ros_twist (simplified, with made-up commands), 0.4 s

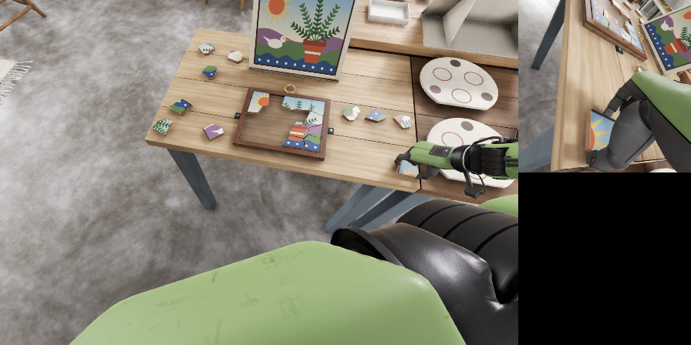R 294 -536 17, 7 -9 -99, 84 54 1, 34, tips 15 13 124, 15 80 125, 7 43 73, -10 40 64. Base. Head -17 64. Camera 109 -19 680, 42 -13 -90, -30 -95 0

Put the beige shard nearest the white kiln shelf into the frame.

twist: {linear: {x: 0.000, y: 0.000, z: 0.007}, angular: {x: 0.03, y: 0.01, z: 0.02}}
gripper: {position: 0.018}
thumb: {thumb_x: -0.001, thumb_y: 0.009, thumb_z: -0.001}
index: {index_x: 0.001, index_y: -0.004, index_z: -0.001}
middle: {middle_x: 0.000, middle_y: 0.000, middle_z: -0.006}
ring: {ring_x: 0.000, ring_y: 0.000, ring_z: -0.006}
cmd_vel: {linear: {x: 0.000, y: 0.000}, angular: {z: 0.000}}
head: {pan: 0.00, tilt: 0.00}
